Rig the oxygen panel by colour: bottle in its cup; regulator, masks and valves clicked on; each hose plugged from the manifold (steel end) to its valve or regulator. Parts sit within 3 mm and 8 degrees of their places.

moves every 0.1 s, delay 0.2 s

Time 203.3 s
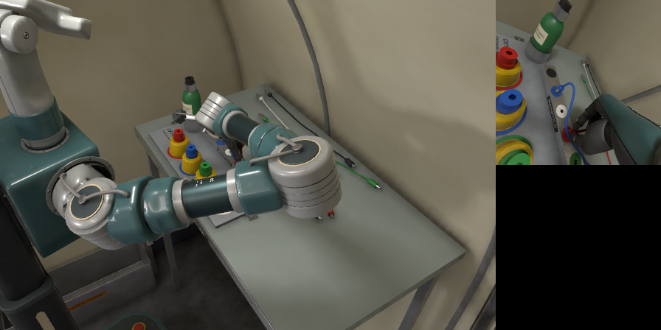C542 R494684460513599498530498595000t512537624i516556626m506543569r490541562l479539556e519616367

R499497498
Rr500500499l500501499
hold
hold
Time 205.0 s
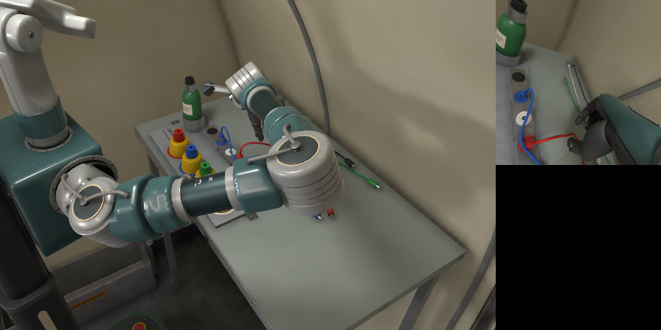C542 R510669466510599497531499595014t515527624i515567625m506543574r490540566l479539559e517612364

R520511524510511514500
R516513525511512514500
R512513526511512514500e505515510
R509514527511512514500e504514513
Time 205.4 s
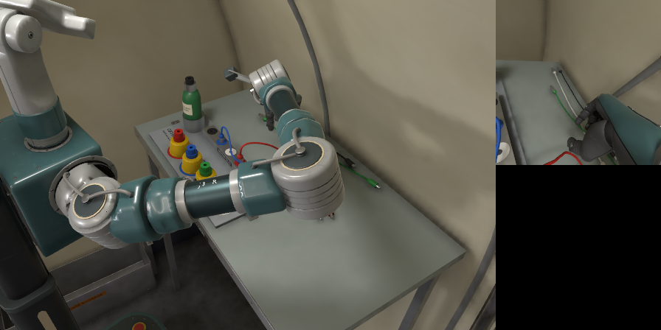C542 R518671475493599510545495589014t515527624i515567625m506543574r490540566l479539559e519616366

R506514528511512514500
R503515529510512514500
R500514529510511514500
R496514528511511513500
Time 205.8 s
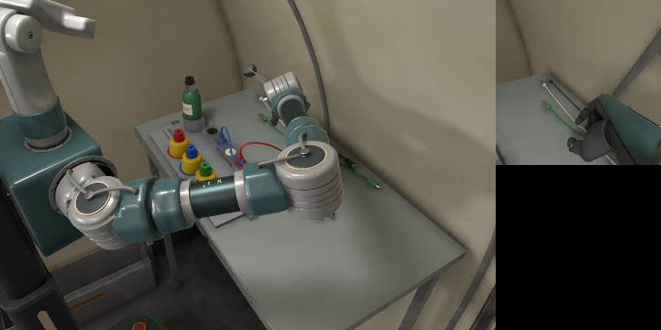C542 R521677487477594527561492579014t515527624i515567625m506543574r490540566l479539559e521622371

R493514527511512513500
R489513527511512514500
R487513526510512514500
R486514524510511513500
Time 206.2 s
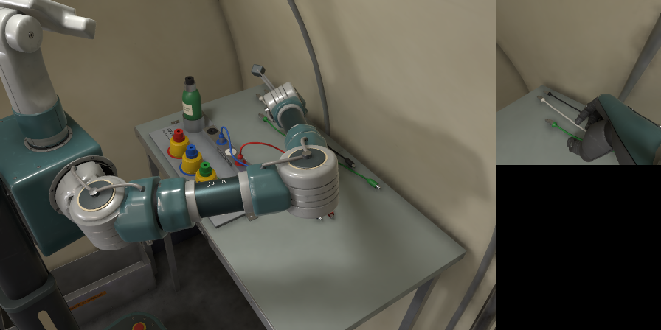C542 R520682499466583544574494567014t515527624i515567625m506543574r490540566l479539559e522630378

R487515522509510511500
R489517519506506507500
R492518516
R495512510
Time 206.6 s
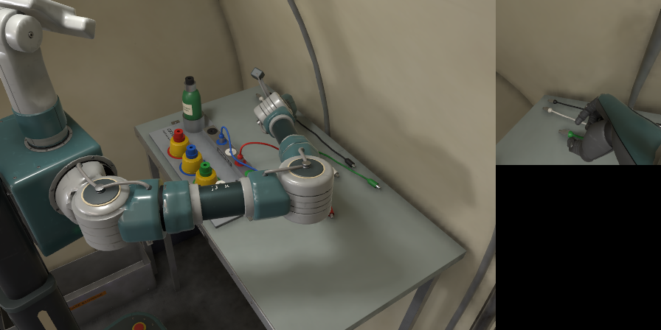C542 R515688509461570559583500556014t515527624i515567625m506543574r490540566l479539559e522641385

hold
R499499500
hold
hold
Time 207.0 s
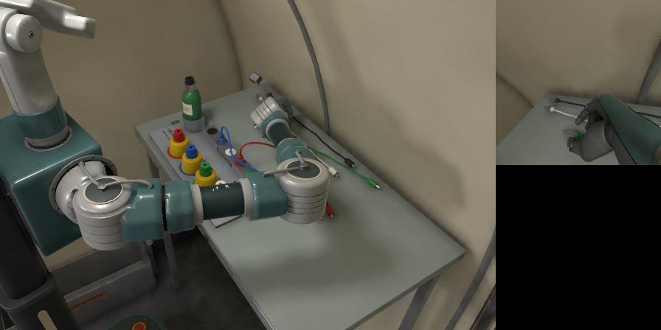C542 R514692513460569560583500555014t515527624i515567625m506543574r490540566l479539559e521646389

R498507507
R497514512499500500500
R496519513e496506514
R497516508e497505509
R498509503e498505505
